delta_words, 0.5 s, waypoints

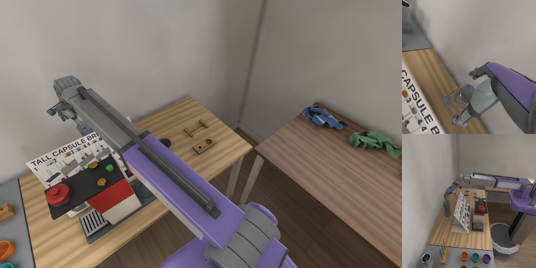R -552 596 591, 3 100 -3, -88 4 48, 93, tips 14 -10 122, 24 104 119, 6 105 123, -9 31 78, -19 32 70. Base. Camera 894, 0 75 66, 100 0 0

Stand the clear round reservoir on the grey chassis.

R left 18 down 61 away 61 cw 9t500500500i500500500m500500500r500500500l501500500 B500500500
